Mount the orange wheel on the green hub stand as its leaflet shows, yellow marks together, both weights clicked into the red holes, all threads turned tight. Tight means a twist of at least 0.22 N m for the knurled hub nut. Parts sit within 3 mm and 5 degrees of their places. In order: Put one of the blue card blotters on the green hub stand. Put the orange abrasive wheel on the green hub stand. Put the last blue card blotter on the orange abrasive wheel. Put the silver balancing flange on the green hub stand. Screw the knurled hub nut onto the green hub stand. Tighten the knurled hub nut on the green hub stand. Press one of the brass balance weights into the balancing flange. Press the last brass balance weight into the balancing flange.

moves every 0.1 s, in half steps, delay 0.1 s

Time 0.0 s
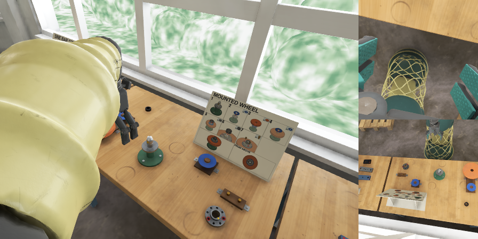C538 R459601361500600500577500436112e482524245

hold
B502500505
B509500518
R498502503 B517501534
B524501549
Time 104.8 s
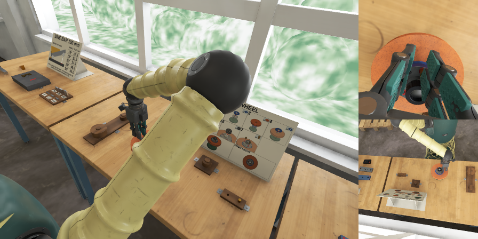C538 R463654419501600500558499581020e521542329

R509508515
R504520509
R501518503
R498510499e505508503
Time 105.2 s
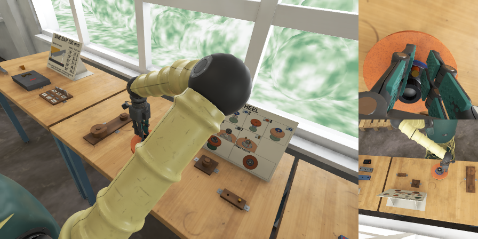C538 R465655422500600500558500581020e522544331

R498504499
hold
hold
hold
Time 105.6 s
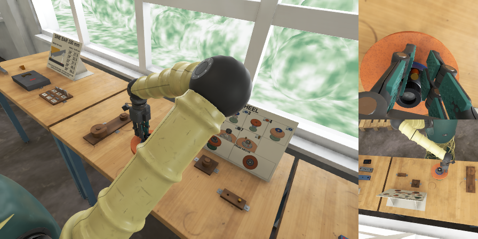C538 R465657422500600500558500581020e522545332

R500500500500500500480
R500500500
hold
hold
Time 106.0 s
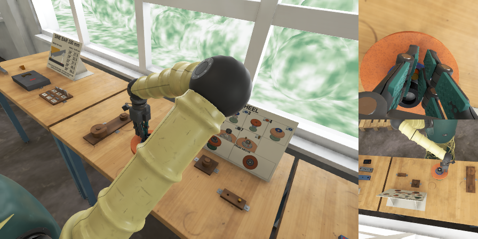C538 R465657422500600500558500581011e522545332

R498498499
R500494500
R500492500
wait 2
R498492499501500498519
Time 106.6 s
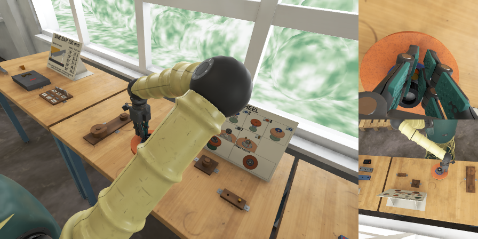C538 R465657422500600500558500581011e523545331

hold
hold
R500500500
R502492501
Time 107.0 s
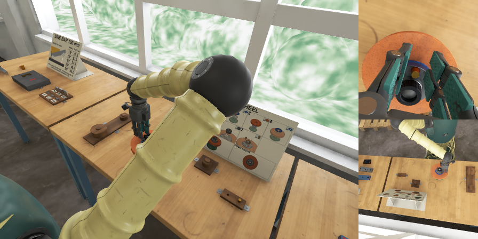C538 R465655422500600501558499581030e522545331

R501472498
R506460494
R514464490500502500500
R527474484
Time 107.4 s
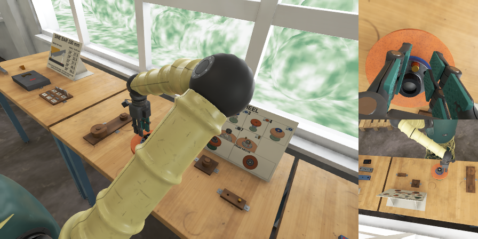C538 R466651421500600501558499581030e522543328

R540480478498504499500e529504461
R552484469e537508452
R564490462500506500500
R574494457500508500500
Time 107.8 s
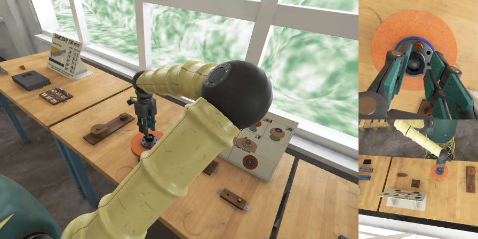C538 R474646416500600500560500580030e528543319

R585500452500508500500
R590504447498510499500e551524423
R591508446498512499500e551530423
R590512447498510499500e545530424
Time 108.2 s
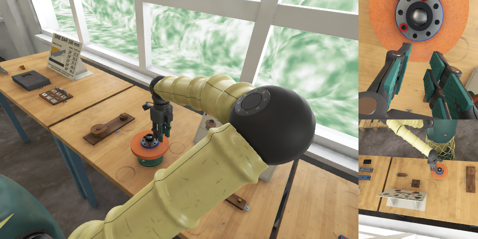C538 R492646406500600500565500576030e538547303

R588514449498510499500e539532426
R588514449498512499500e537534426
R588516449499512497500e537538426
R590520447499512497500
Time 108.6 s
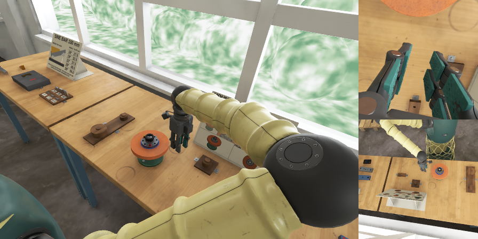C538 R512649395499600500571501570030e548555286

R588522446498512499500
R587524448498512499500e528546428
R588524449499512497500e529554431
R588526449499512497500e525554433
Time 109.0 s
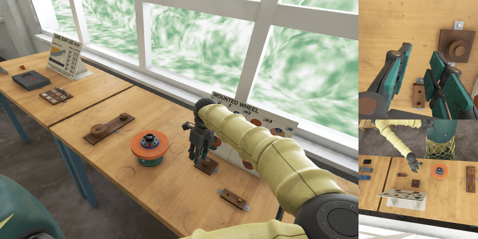C538 R531654383499600500577501564030e555565270

R590528447498512499500e521554436
R578528454498510499500e518552445
R563524464498508496500e524572454
R552520469498506496500e536610457
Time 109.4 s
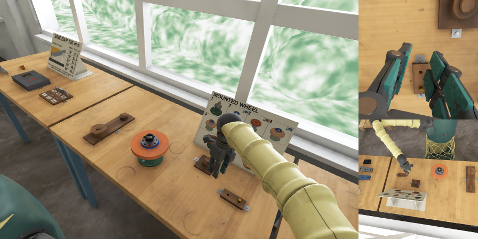C538 R550660372499600501582501557030e561578255

R551522471499506497500e538636458
R558528468498506499500e532644461
R559534466498506499500e522642469
R551534471498506499500e512620477
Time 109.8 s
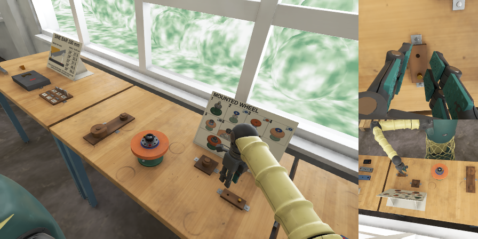C538 R562665366499600500585500553030e568606245

R541534476499504497500e504594482
R524528484e501560487
R513522491499502497500e500536493
R504512498e499514497
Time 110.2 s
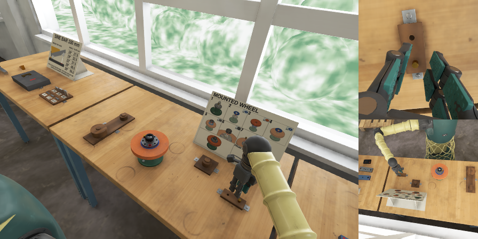C538 R571673360499600501586500551030e570628241

Re500506500
hold
hold
hold
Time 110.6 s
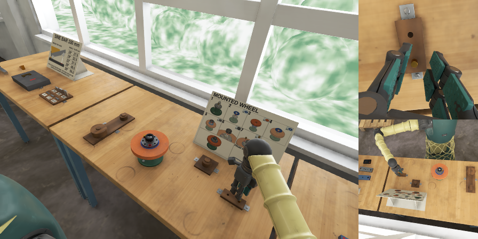C538 R572675360500600500586500550030e570629241

hold
hold
hold
hold
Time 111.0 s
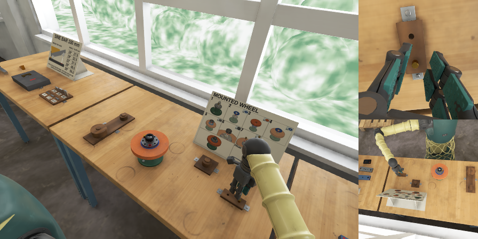C538 R571674360500600500586500550030e570629241

hold
hold
hold
R492516502500500500497
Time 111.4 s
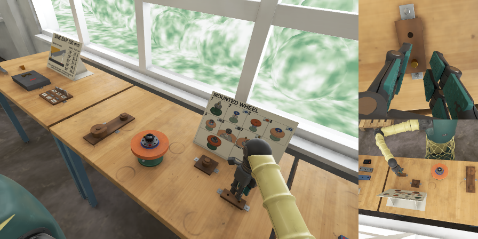C538 R572675360500600500586500550030e570630240

R490534501
R494540501
R497536501
R500522500
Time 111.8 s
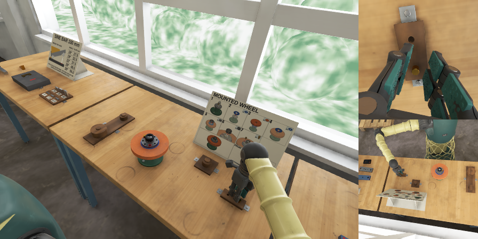C538 R571680360500600500586500550027e570631240

hold
hold
hold
hold
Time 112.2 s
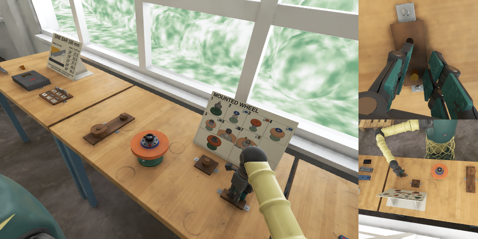C538 R571684360500600500586500550027e570632240

hold
R496496500
hold
hold
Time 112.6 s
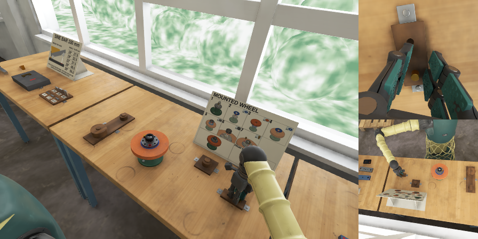C538 R571683360500600500586500550027e570632240

hold
hold
hold
R497498501498500499473
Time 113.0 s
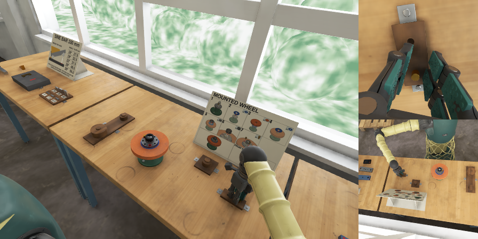C538 R571683360500600500586500550027e570633240

hold
R499498502500500500500
hold
hold
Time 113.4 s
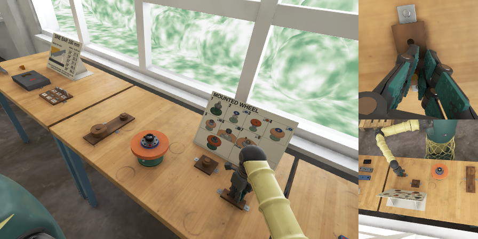C538 R571683360500600500586500550011e570631240

hold
R497490501
R497476501
R491468504500496500500
R480470509500490500500e504480509
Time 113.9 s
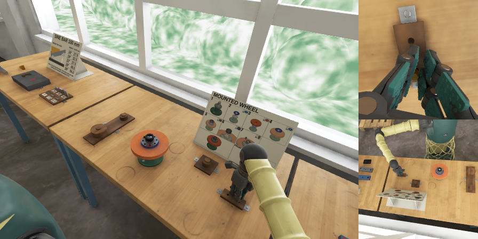C538 R570680360500600500586500551011e570631240

R467474515500482500500e505478515
R455476519500474500500
R441472527500464500500
R429470531500452500500
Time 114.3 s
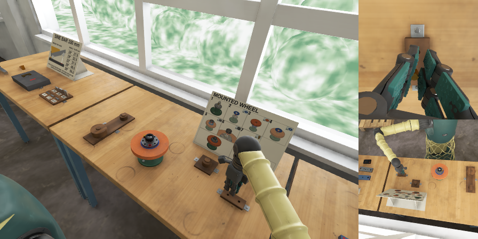C538 R563674364500600500577500564011e571625243

R419468534500440500500
R412466539501430503500e500432549
R408466541501422503500
R406470540502416501500
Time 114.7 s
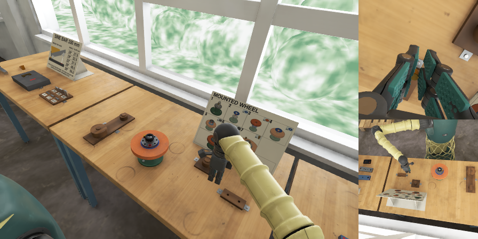C538 R545667372500600500539500592011e571610253

R409470540502414501500
R410470538501412503500e489438564
R410472538499412502500e486442567
R412474539500412500500e481438568
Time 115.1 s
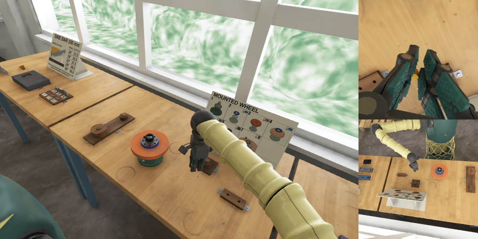C538 R525661380501600500475500597011e569594267

R411472541502412501500e475434570
R408470541501414503500e476446572
R405472542501416503500e476456577
R407474543501418503500e473460577
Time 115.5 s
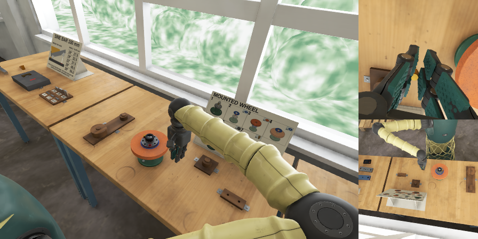C538 R506655389501600500421501562011e564581283

R411474541501428503500e472464575
R416474537502438501500e472470572
R428478533502450501500
R441484527501464503500
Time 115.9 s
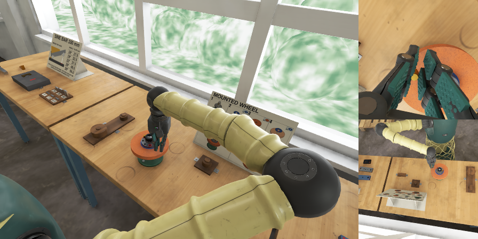C538 R487650397501600500401501515011e557573300

R451486521502474501500
R463488517500482500500
R475492510500488500500
hold
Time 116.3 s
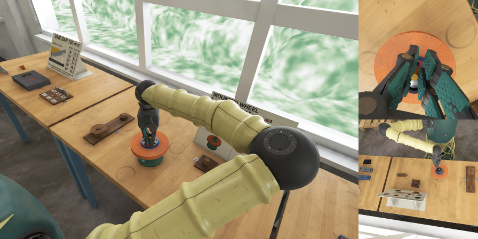C538 R477648401500600500400500497011e552568310

hold
hold
R499498502
hold
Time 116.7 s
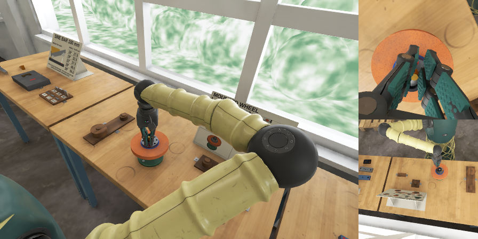C538 R477647402500600500400500496011e551568311

hold
R500500500
hold
R500500500
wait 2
R501502498
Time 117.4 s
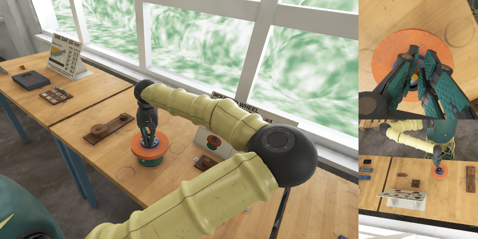C538 R477647402500600500400500496011e551568311

R501506498
R501514498
R499522497
R498526499e507514507
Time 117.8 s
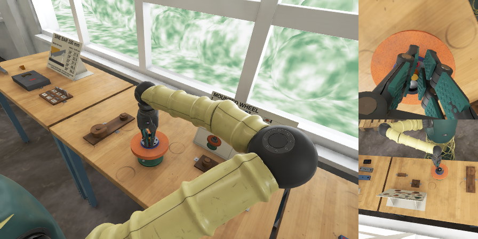C538 R477650401500600500400500496011e552568311

R500526500
R500524500
R497518501
R497514501
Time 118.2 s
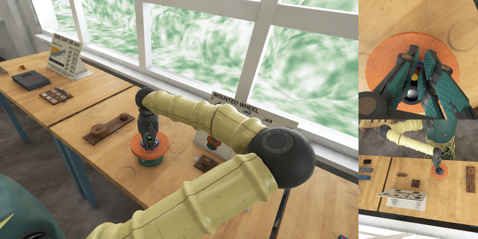C538 R477655401500600500400500496011e553571312

R500512500
R500508500
hold
hold
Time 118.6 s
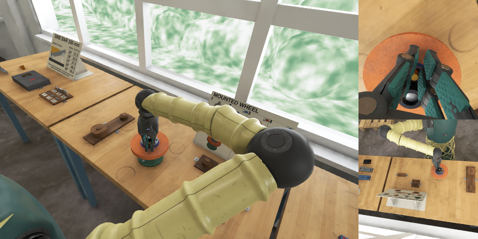C538 R477657401500600501400500496011e553571313

R500504500499500502510
R500504500499500502509
hold
R497500501
R497490501
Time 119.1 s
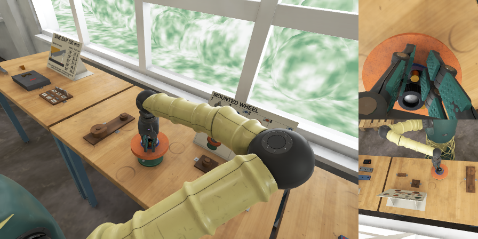C538 R477658401499600500400499496020e553572313

R500474500
R509474501
R521488501
R522500499
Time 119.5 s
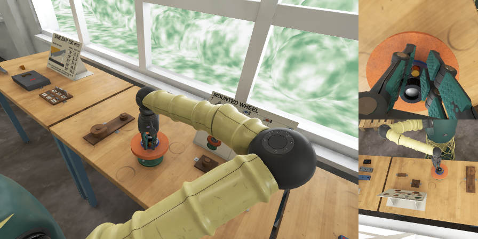C538 R478654401499600500400499496020e553571311

R512508500
R502510501
R497512501
R498518499
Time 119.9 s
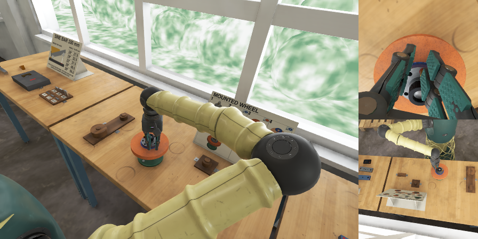C538 R481654402499600500400499496020e554572310

R500526500e502512508
R502526501e501512510
Re501508510
R504516500
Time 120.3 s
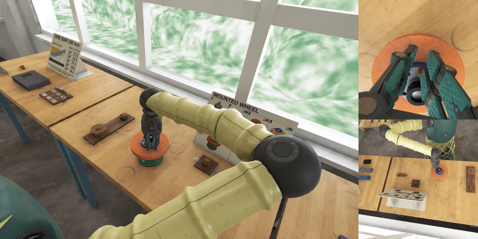C538 R480655401498600502400498495020e555573309

R504498500
R496488500
R479488499498500496500
R474500500
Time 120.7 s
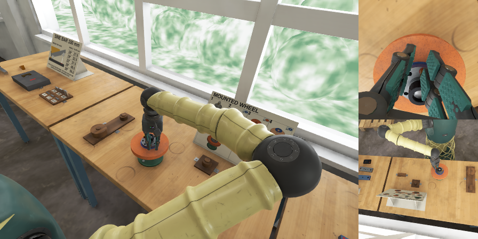C538 R481654402499600501400499496020e554572309

R484518499
R496524500
R500514500
R497506501
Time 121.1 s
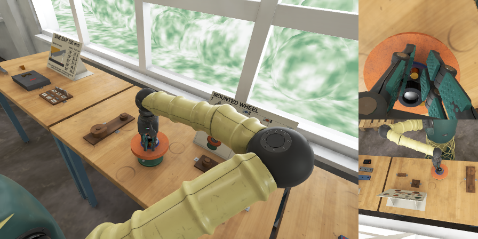C538 R477657401500600500400500496020e553571313

hold
R500500500
hold
hold
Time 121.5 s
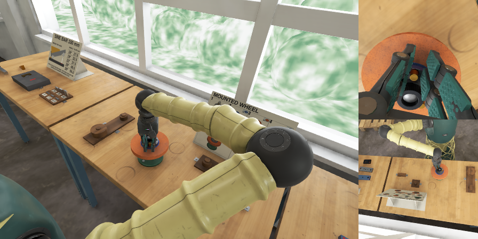C538 R477657401500600500400500496020e553571313

hold
R497500501500500500480
hold
hold
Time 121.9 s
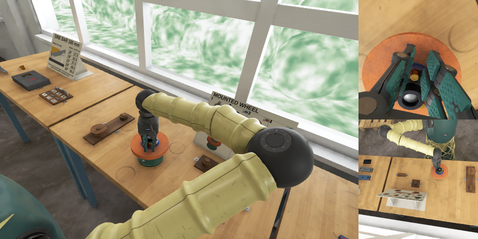C538 R477657401500600500400500496019e553571313

hold
R500498500
R500496500
R500492500
hold
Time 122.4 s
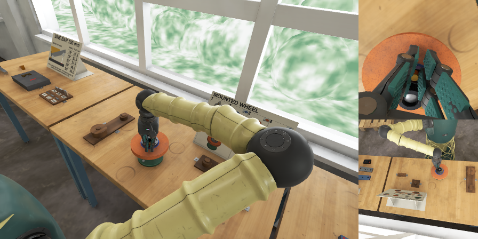C538 R477657401500600500400500496011e553571313

hold
R500492500501500498539
hold
hold
R498498499
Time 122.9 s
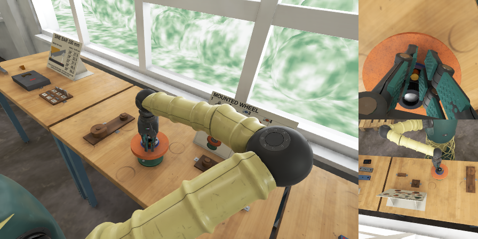C538 R477657402500600500400500495023e552571313

hold
hold
R498484499e503502495
R500458500
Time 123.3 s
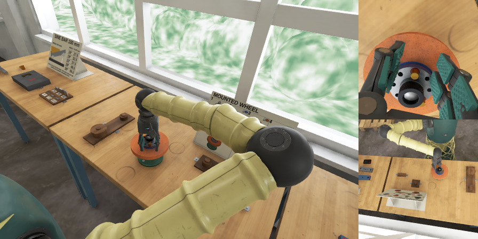C538 R477656401500600500400500496050e552570313

R500436500
R498422499
R497424501
R499434502e494484487
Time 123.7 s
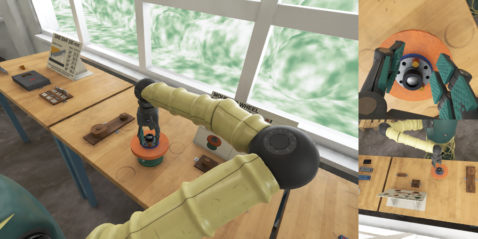C538 R477644401500600500400500496050e551567309

R500458500
R500482500
hold
hold
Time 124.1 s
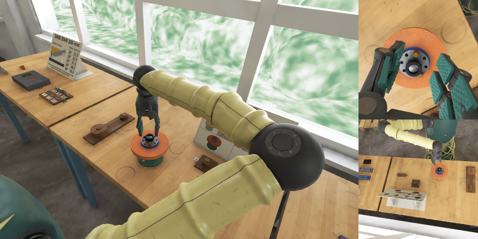C538 R477634401500600500400500495050e550564307

hold
hold
hold
R500500500
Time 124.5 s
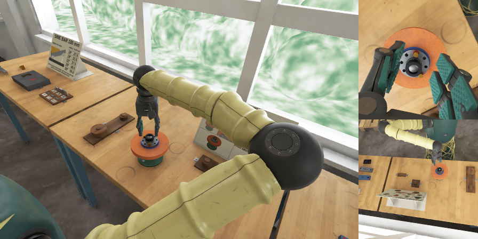C538 R477634401500600500400500496050e550564307

hold
hold
R498500499
hold
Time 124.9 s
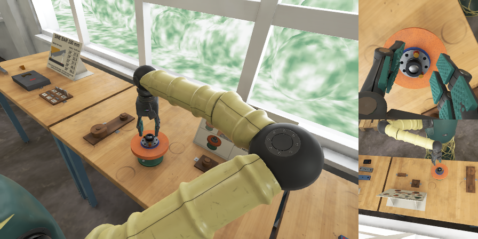C538 R477634401500600500400500496050e550564307

done
